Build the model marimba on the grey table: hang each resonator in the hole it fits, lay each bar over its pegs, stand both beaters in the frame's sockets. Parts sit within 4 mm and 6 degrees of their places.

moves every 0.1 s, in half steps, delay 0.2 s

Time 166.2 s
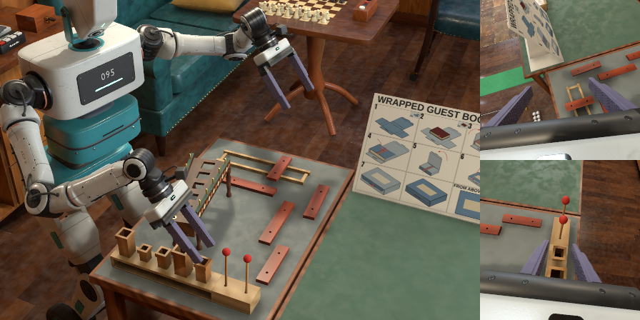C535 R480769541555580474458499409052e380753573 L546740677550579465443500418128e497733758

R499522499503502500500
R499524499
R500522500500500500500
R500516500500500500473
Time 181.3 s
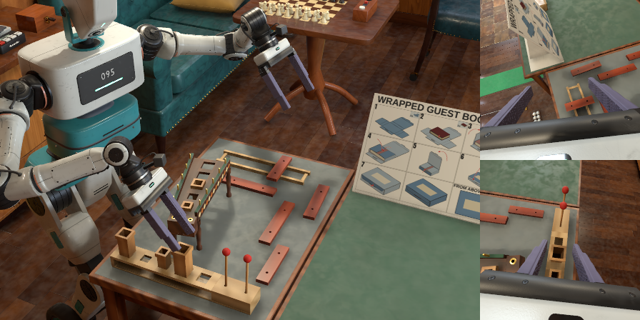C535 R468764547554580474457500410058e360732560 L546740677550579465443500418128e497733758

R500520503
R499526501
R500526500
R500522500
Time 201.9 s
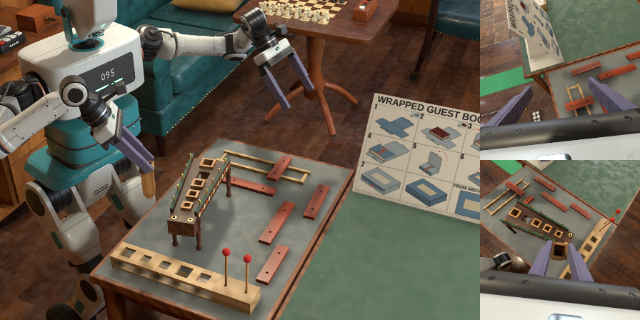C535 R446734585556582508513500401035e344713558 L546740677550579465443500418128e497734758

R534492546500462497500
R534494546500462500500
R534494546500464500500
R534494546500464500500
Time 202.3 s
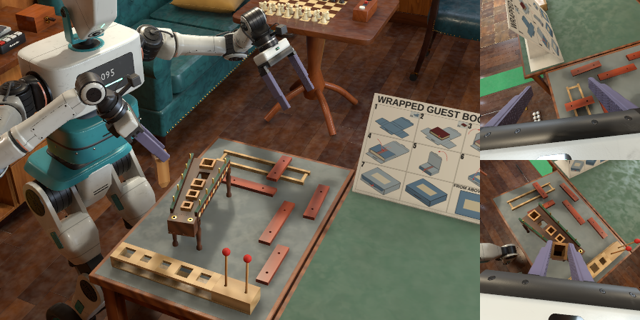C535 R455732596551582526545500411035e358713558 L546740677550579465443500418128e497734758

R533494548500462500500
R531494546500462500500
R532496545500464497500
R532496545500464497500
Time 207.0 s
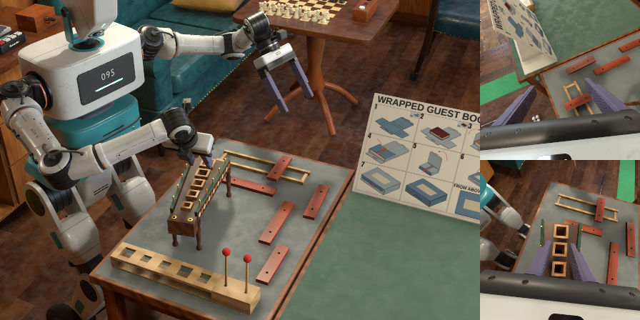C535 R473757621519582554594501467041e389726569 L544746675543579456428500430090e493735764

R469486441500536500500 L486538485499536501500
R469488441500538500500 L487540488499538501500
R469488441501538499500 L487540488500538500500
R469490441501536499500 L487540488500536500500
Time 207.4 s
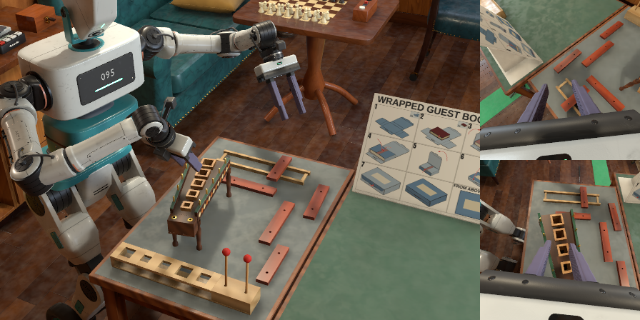C535 R467753610532582548583500445041e377725563 L542753672531579447414500450054e491736768

R469490441501536501500 L487542488500536500500
R471492439501536501500 L488540489500538500500
R471490439500536500500 L485540490500538500500
R468490440500538500500e433484494 L485540490500536500500
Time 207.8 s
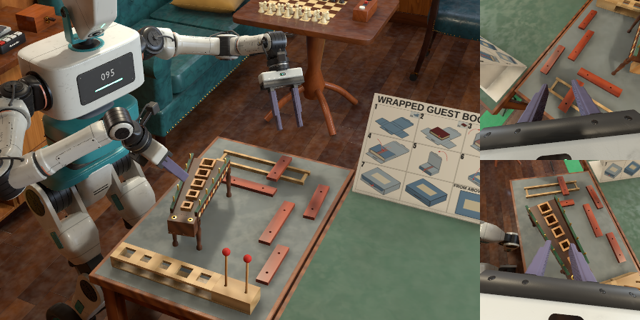C535 R460751597545581537564500423041e362724559 L539762670515578440403500476054e490739768

R468490440500538500500 L487540491500534500500e504526474
R466490438500536500500 L487538491500534500500
R466490438499536499500 L488538492500532500500
R466490438499536499500 L487536494499532499500
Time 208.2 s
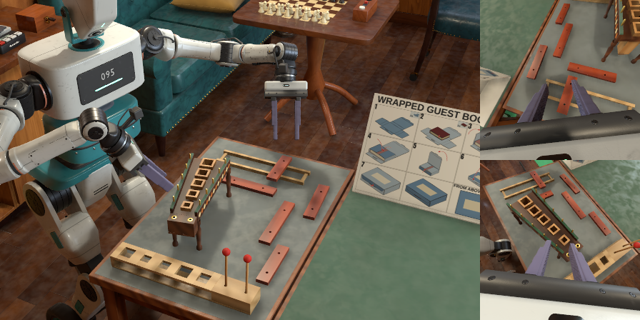C535 R453749584554581523540500408041e348722558 L536771668498578438400499503054e491744763

R466490438500538500500 L487538494500530500500
R466490438500538500500 L490538494501528499500
R465490437500536500500 L491538495501526499500
R465490437500536500500 L493534496500520500500
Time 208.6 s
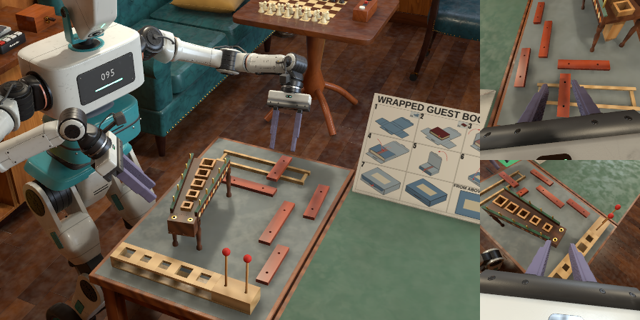C535 R446746571559580507513499401041e337720559 L533779666483578440404500527054e492748756

R465490437500538500500 L496530499500514500500
R464490438499538499500 L499518499
R464490438499538499500
R464490438499538499500
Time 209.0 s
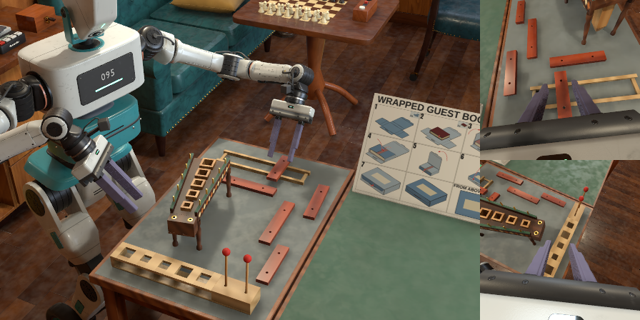C535 R438744557559580491484500401041e329718560 L531787665473578443409500542054e493750751

R464490438500538500500
R462490440500536500500
R461492439500536500500
R464492441499536499500
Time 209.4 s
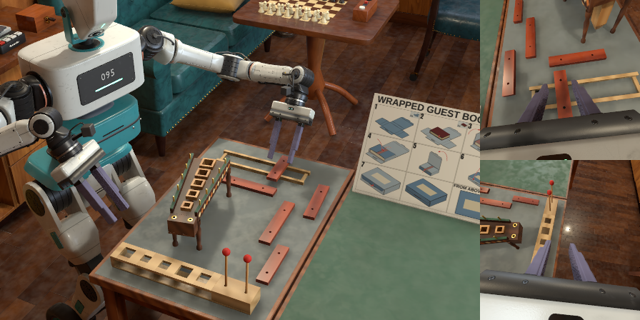C535 R429742542554579472454500411041e323717562 L531787665473578443410500543054e493750751

R467492447499534499500
R474494461500524500500
R481496473500516500500
R491498486
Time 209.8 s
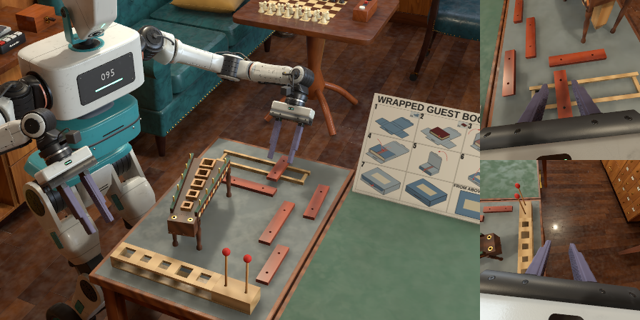C535 R422740531547579460435500424041e322717563 L531787665473578443410500543054e493750751

R497498495499504501500
hold
R501500501
L499502501
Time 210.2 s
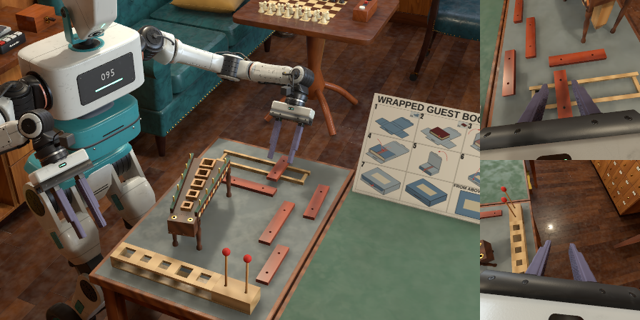C535 R419739527543579456429500430041e322717563 L531787665473578443410500543054e493750751

L499510501
L499518501
L499526501
L499528501
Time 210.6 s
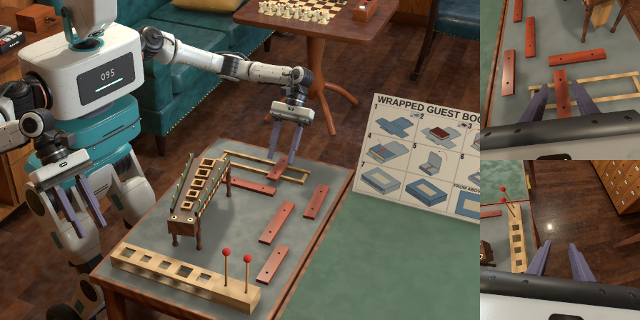C535 R420739527543579456429500430041e322717562 L531789665473578443410500543054e493751751

L499524501
L499516501500500500471
L500508500
L499504499
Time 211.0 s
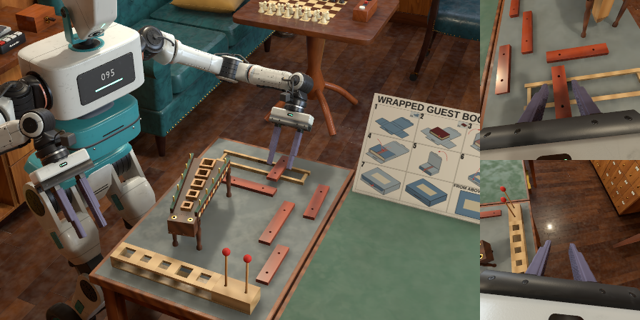C535 R420739527543579456429500430041e322717562 L531794666473578443410500543054e492752752

hold
L500500500
hold
hold
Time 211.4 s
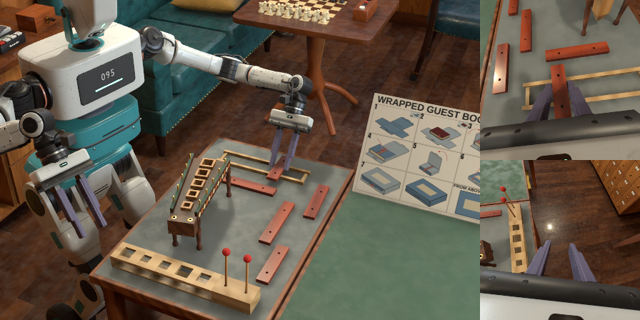C535 R420739527543579456429500430041e322717562 L530795666473578443410500543033e492752752

hold
L500500500500500500490
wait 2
L500482500
L499462499
L497434495500498500500
L494412489500494500500
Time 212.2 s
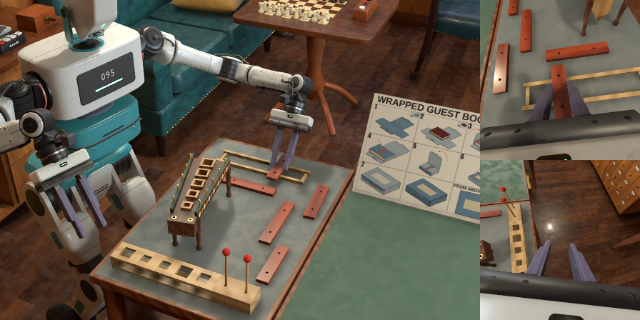C535 R420739527543579456429500430041e322717562 L531794666473578443410500543033e492752752

L486400480500488500500
L475402467500482500500e510482495
L467416452500474500500
L460432443499466501500
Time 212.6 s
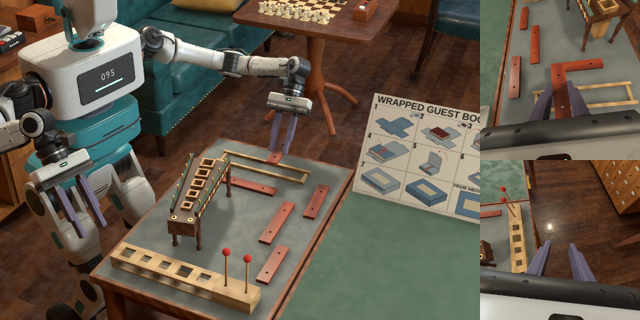C535 R420739527543579456429500430041e322717562 L529776663477578442408500538033e494747753

L457450437499462501500
L455468436499462501500
L455480436499462501500
L454488438499462501500
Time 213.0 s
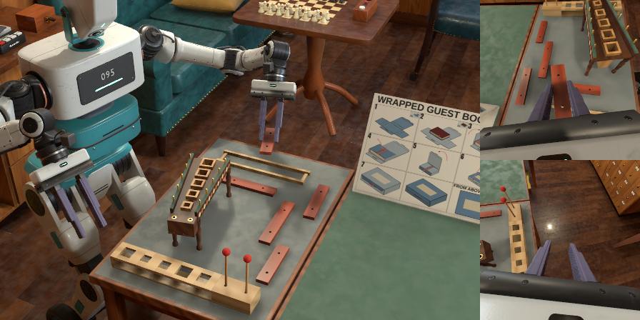C535 R420739527543579456429500430041e322716562 L519760650493579439401500511033e496745749

L454488438499462501500
L455488439500462500500
L457488440500462500500
L454490440499462501500e503508406
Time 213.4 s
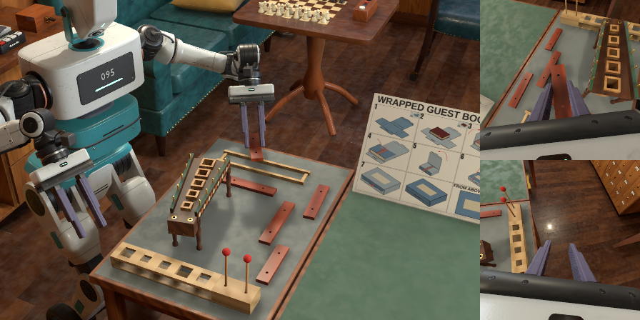C535 R420739527543579456429499430041e322716562 L511757638509578439401500486033e497746742

L454490440499462501500
L454488440500462500500e498484397
L453486442500462500500e500460401
L454488443500462500500e497446404
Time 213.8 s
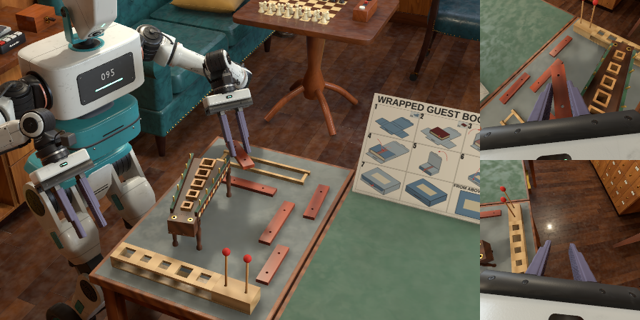C535 R420739527543579456429499430041e322717562 L501755625526578443409500458033e498747721

L454490443500462500500e490438403
L453490442500462500500e480434402
L453488442497462500500e467432401
L453488445497464500500e456432405
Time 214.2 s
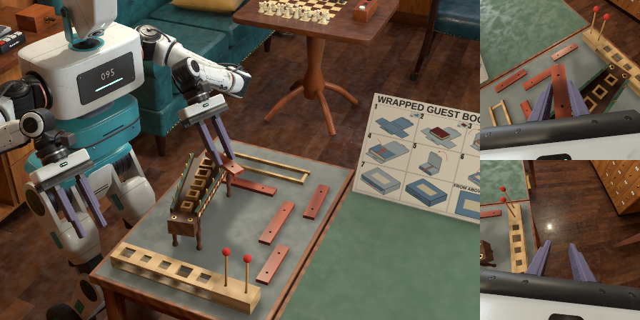C535 R420739527543579456429499430041e322717562 L490753612541578454425501434033e497736699

L453492448499464501500e446432410
Re493492502 L453494448499464501500e441436419
Re496492502 L456500450500468500500e433444428
L458506454499470499500e431450436
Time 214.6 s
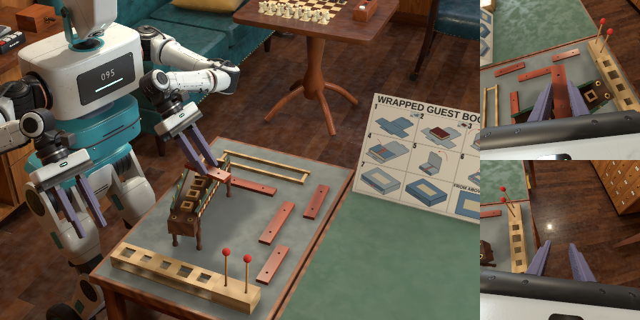C535 R420739527543579456429499430041e322717562 L480750600553578467447501415033e488721679

L462518458497472500500e435458450
L467528465499478501500e438472456
L479534476499486501500e459484474
L489534488497492500500e478492486
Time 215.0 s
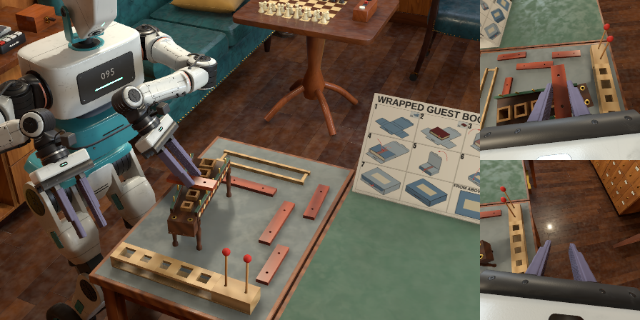C535 R420739527543579456429500430041e322716563 L471752590560578481469501405033e472710664

L497522497e496496499
L499508499e500498500
hold
hold
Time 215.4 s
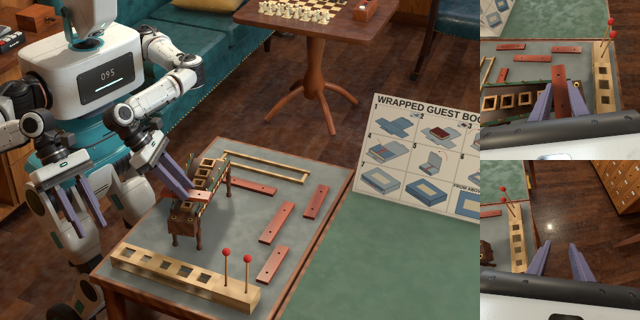C535 R420740527543579456429500430041e322716563 L468759587561578485477500403033e466708661

hold
L500502503501500501500
L500504503e500494500
L501506501e500486503
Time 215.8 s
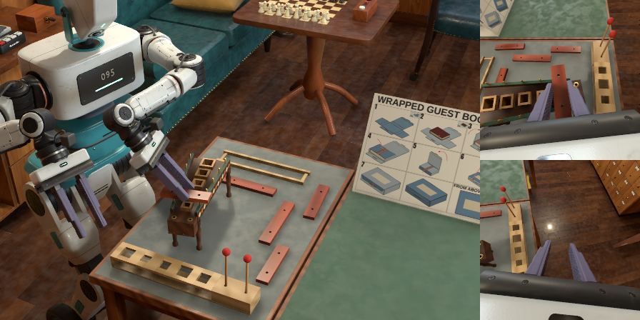C535 R420739527543579456429500430041e322716563 L468759587561578485476500403033e466708660

L500508500e500488503
L500510500
L500510500
L500510500
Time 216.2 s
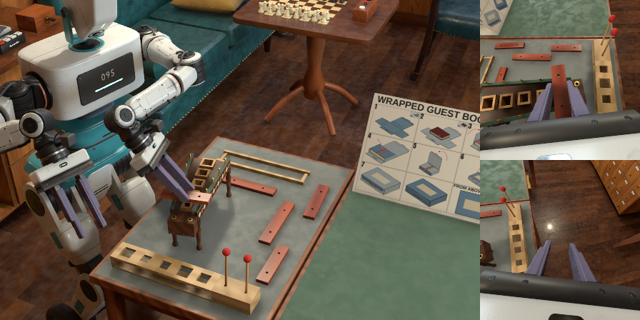C535 R420739527543579456429500430041e322716563 L468760587561578486477500403033e466706661

L499508499
L500508500
L500510500
L500510500
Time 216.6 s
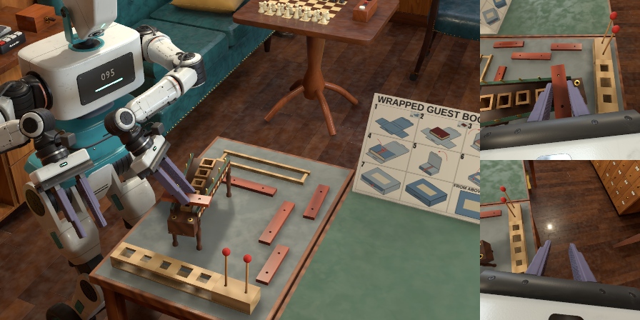C535 R420739527543579456429500430041e322716563 L468762587561578486477500403033e466707661

L500508500
L500506500
hold
hold
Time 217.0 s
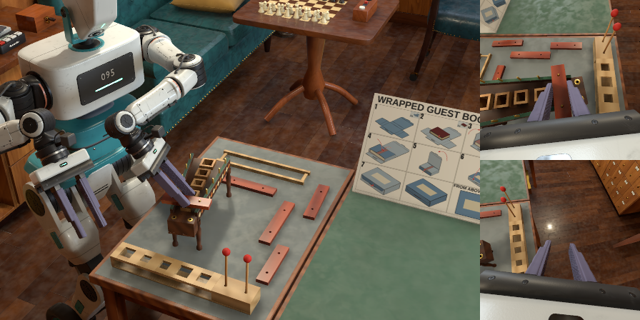C535 R420739527543579456429500430041e322716563 L468764587561578486477500403033e466708661

L499500501500500500510
L499500501500500500506
hold
L500500500
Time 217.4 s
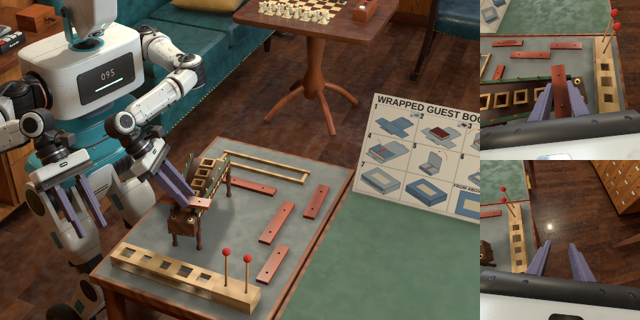C535 R420739527543579456429500430041e322716563 L468764587561578485476500403033e466708661

hold
hold
hold
hold
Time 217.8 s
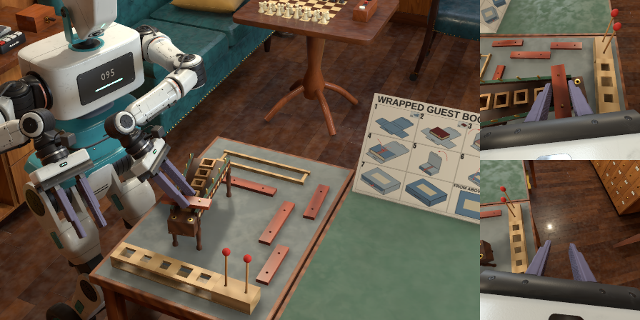C535 R420739527543579456429500430041e322716563 L468764587561578485477500403039e466708661

L500484500
L503466500500502500500
L517456502500514500500
L532458507500526500515
L543472509500532500500
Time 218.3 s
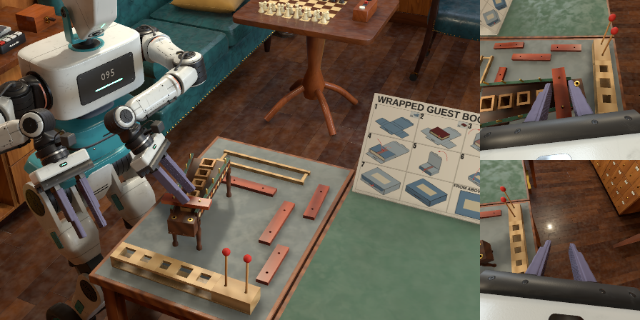C535 R420739527543579456429500430041e322716563 L468760587561578484475500403039e467706661

L546490509500536500500
L546500509500538500500
L545504510501538501500
L545508510501538501500
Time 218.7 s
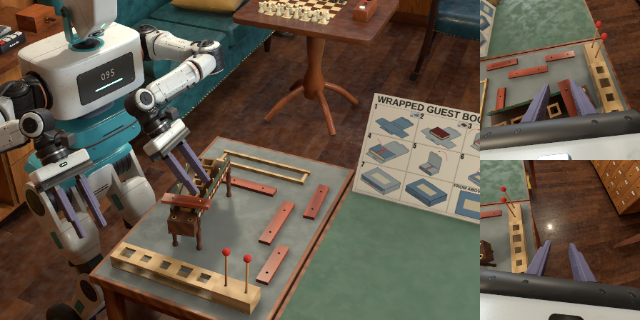C535 R420739527543579456429500430041e322716563 L479755589554578467448500415054e483702674

L543510509500536500500
L543510509500536500500
L543512512500538500500
L543512512500538500500
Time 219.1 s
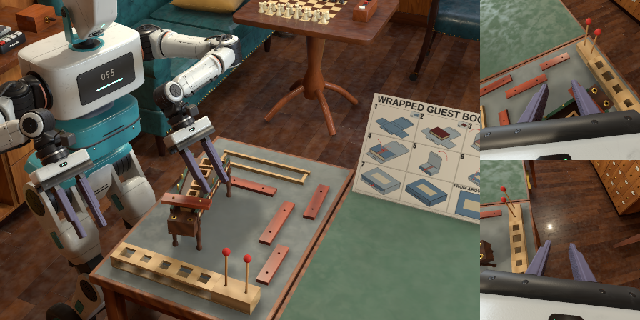C535 R420739527543579456429500430041e322716563 L487756591544578456429500430054e492704685

L543512512500538500500
L542512510501538501500
L542514513501538501500
L542514513499538501500
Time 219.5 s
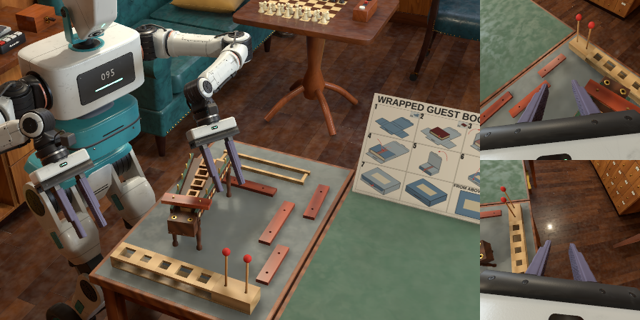C535 R420739527543579456429500430041e322716563 L497759593529578445411501453054e500708700

L542512513497536500500
L542514513500538500500
L542516513501538499500
L542518513500538500500
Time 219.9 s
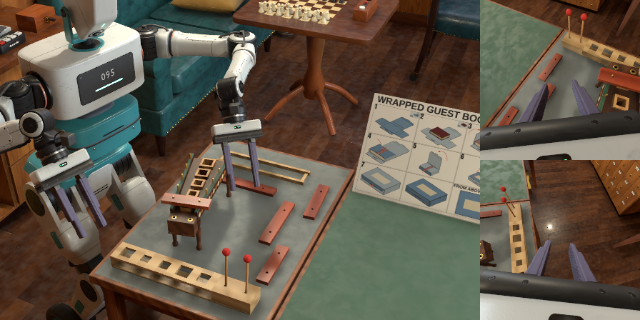C535 R420739527543579456429500430041e322716563 L506762596512578439402500480054e503713711

L539522516500538500500
L541526517500538500500
L541534515499538499500
L541546515500538497500
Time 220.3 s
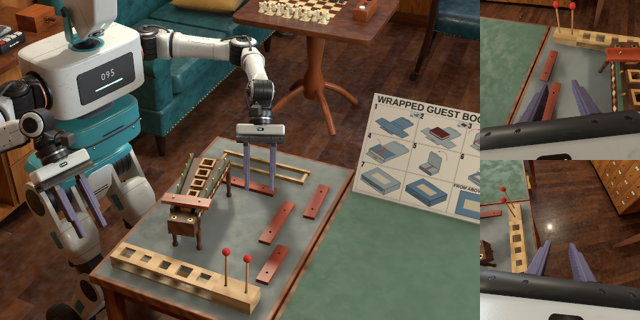C535 R420739527543579456429500430041e322716563 L516767599492578438401499512054e504720714

L539558516501536499500
L532572512500530500500
L523582510499522499500
L515570508500512497500
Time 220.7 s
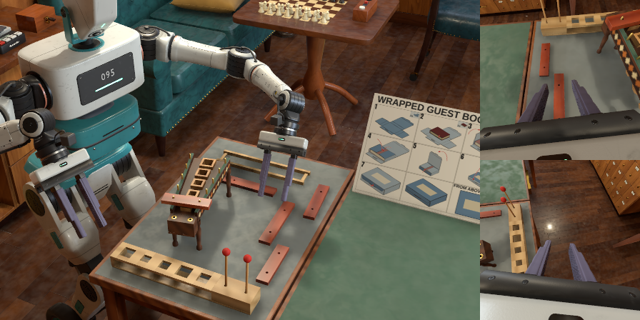C535 R420739527543579456429500430041e322716563 L524777602478578442406499535054e502725708

L507546504
L503522500
L501508499501500499500
hold
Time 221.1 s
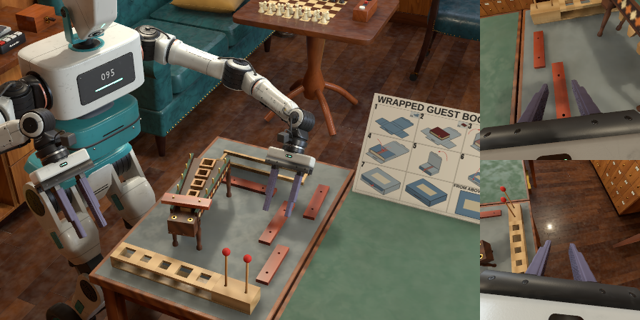C535 R420739527543579456429500430041e322716563 L526790603473578443409500542054e499731702

hold
hold
hold
L501498501
hold
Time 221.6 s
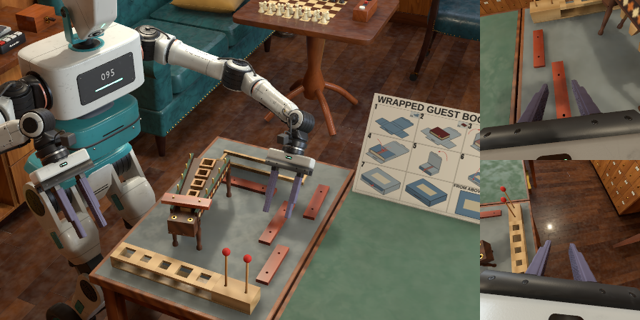C535 R420739527543579456429500430041e322716563 L526790603474578444409500542054e499731701

hold
hold
L500510500
L501520501
L501528501
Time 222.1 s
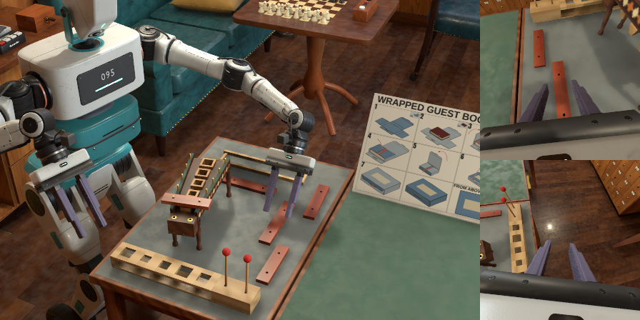C535 R420739527543579456429500430041e322716563 L526790603474578444409500542054e499731701

L500530500
L500524500
L500516500500500500471
L500510500
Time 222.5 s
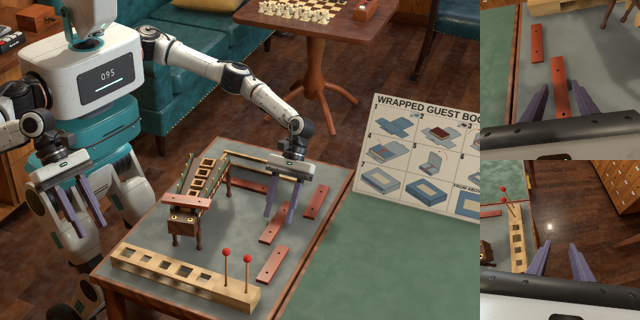C535 R420739527543579456429500430041e322716563 L526796604474578444409500542054e498734700

L500506500
hold
hold
hold
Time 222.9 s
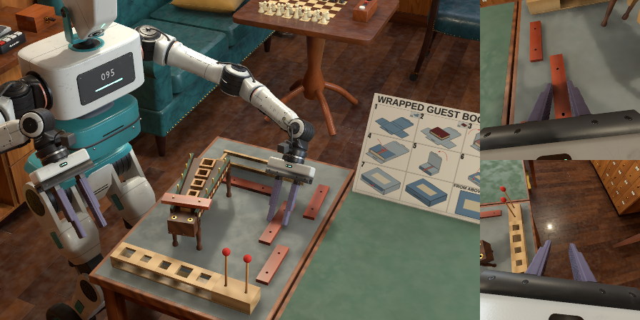C535 R420739527543579456429500430041e322716563 L526798604474578444409500542033e497735699

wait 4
L497502500
hold
L500502500
hold
L500498500
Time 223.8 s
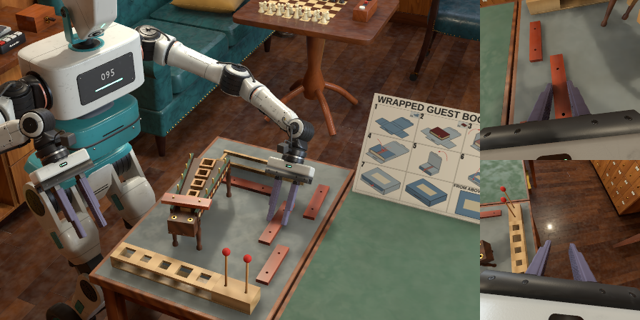C535 R420739527543579456429500430041e322716563 L526798604474578444409500542033e497735700

L500484500
L500462500
L497432500500498500500
L497410500500496500500
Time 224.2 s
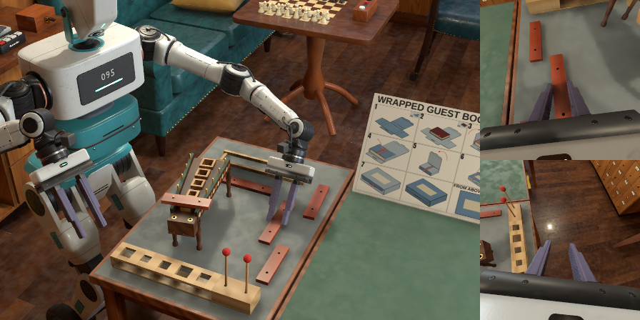C535 R420739527543579456429500430041e322716563 L526797604474578444409500542033e498734700

L493396505500492500500
L488392508500486500500
L478404513499476501500
L470422516499470501500
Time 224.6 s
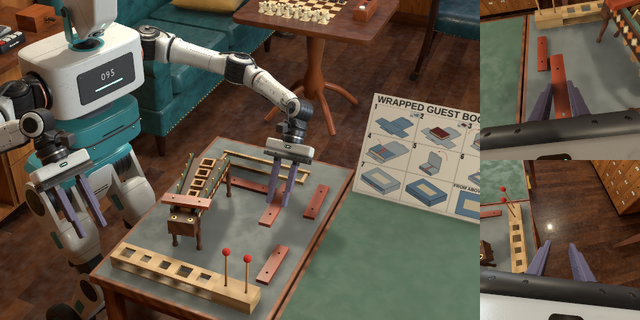C535 R420739527543579456429500430041e322716563 L525776604477579443407500538033e502724709

L467448519499464501500e511464566
L464472519499462501500
L464484519499462501500
L464486519500464503500
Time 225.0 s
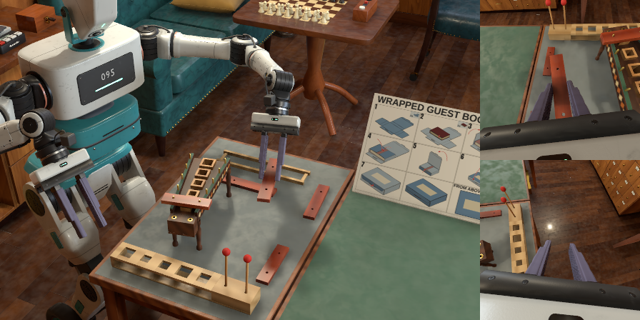C535 R420739527543579456429500430041e322716563 L520762607490578439402501517033e505718720

L464488522501462501500
L464488522501462501500
L464486522499462501500
L466488523500462503500
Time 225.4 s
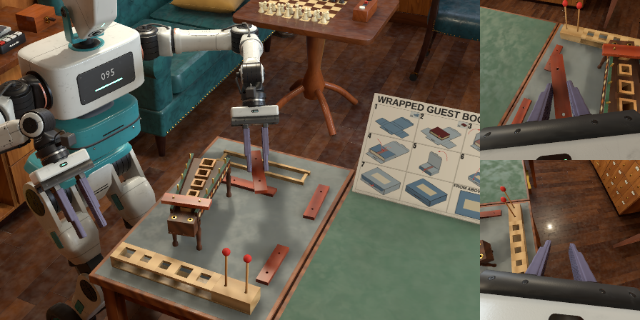C535 R420739527543579456429500430041e322716563 L511758613510578438401501485033e505712729

L466488523501460501500
L464488522501460501500
L464488522500462500500
L467488525500462500500
